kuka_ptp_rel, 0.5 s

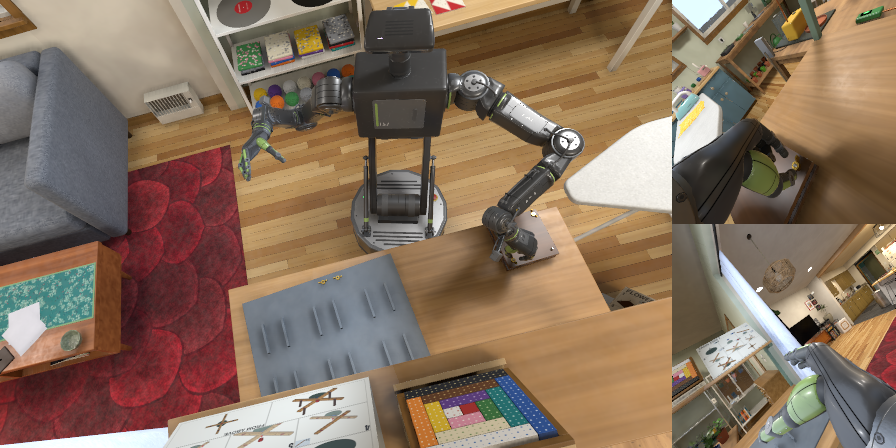R joints -24 26 72 142 86 -49 57, 316 -398 1211, 79 61 -8, 60 -73 32, 96, tips 15 -12 123, 21 106 124, 4 106 125, -13 107 122, -28 104 102. L joints 76 58 -86 102 49 -103 119, 484 383 931, 1 0 -100, -23 -97 0, 10, tips 15 -29 124, 15 -64 125, 7 -43 74, -10 -41 66, -22 -39 59. Torso joints 444. Base. Camera 940 12 2226, -39 -16 -91, -8 99 -14

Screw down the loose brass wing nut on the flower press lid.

L: PTP_REL {A1 -0.21, A2 -1.13, A3 0.51, A4 -1.28, A5 0.61, A6 -2.03, A7 2.95}
L: GRIP(9.5)
